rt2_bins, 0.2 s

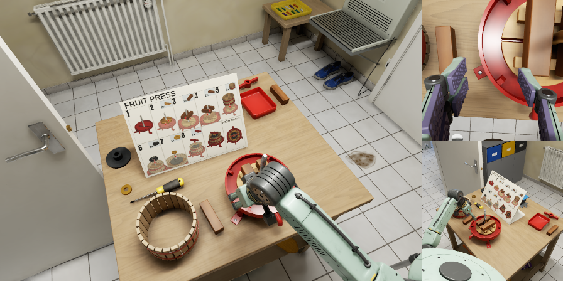R 711 367 152, 33 -13 -94, -35 -94 0, 62. Base. Camera 532 647 857, 45 -41 -80, -71 -70 -4

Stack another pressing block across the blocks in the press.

0 130 164 107 128 127 134 124 128 128 128
